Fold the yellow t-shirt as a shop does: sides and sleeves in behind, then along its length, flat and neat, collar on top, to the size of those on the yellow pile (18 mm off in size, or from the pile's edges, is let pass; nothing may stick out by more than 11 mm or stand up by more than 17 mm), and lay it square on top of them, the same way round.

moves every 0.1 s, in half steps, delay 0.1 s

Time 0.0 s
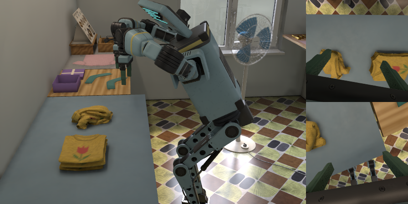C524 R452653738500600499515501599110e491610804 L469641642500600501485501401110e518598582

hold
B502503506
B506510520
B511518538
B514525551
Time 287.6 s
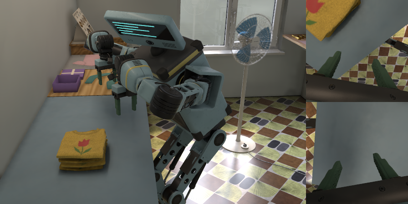C524 R441655670500600500417500444070e415620740 L472657584500600500578500562069e512618521

hold
hold
hold
hold
hold
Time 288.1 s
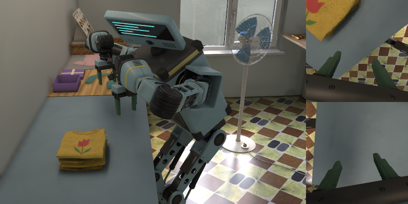C524 R441655670500600500417500444070e415620740 L472657584500600500578500562069e512618521

done
